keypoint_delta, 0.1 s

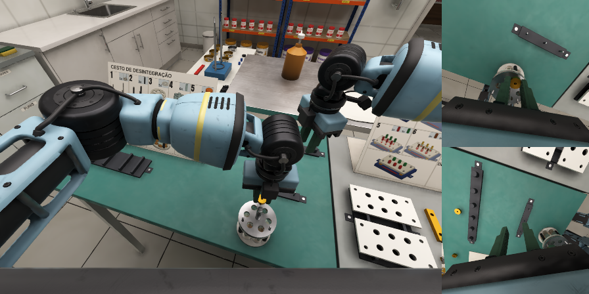R 232 371 358, 1 100 0, 20 0 -98, 30. L 105 444 237, 1 100 1, 99 -1 -12, 21. Base. Head 0 47. Camera 561, 0 73 68, 100 0 0

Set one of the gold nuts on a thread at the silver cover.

R500500500 L500507500480500502521500497 B500500500
